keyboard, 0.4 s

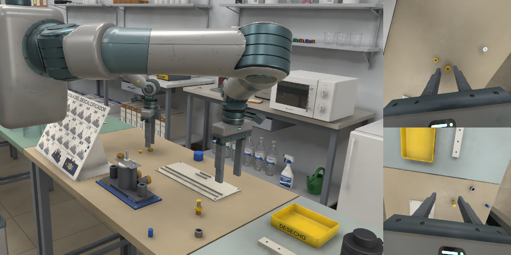R 132 439 1001, 0 100 0, -74 0 -68, 70. L -167 547 1572, -1 100 0, 23 0 97, 41. Base. Camera 590, 1 28 96, 100 -5 0

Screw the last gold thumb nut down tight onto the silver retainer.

L> d1 f19
